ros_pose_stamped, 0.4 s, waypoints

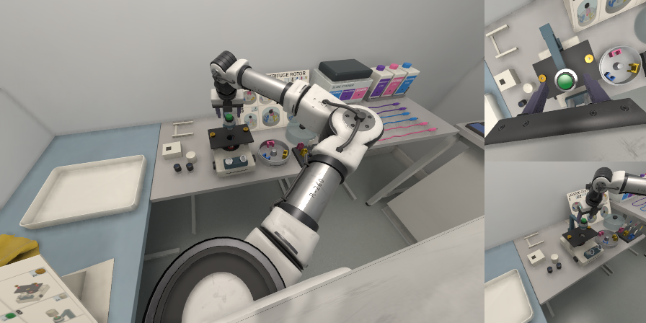R 819 -145 1042, 34 -8 -94, -24 -97 0, 68. Base. Head -17 50. Camera 243 -23 1450, 61 -19 -77, -30 -95 0
pose: {position: {x: 0.8193, y: -0.1454, z: 1.0415}, orientation: {x: 0.976, y: -0.121, z: 0.178, w: 0.021}}
gripper: {position: 0.0678}
base: {forward: 0.0000, left: 0.0000, turn_left: 0.000}
head: {pan: -0.302, tilt: 0.880}

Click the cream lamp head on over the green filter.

pose: {position: {x: 0.7936, y: -0.0913, z: 1.0654}, orientation: {x: 0.978, y: -0.108, z: 0.179, w: 0.018}}
head: {pan: -0.300, tilt: 0.880}
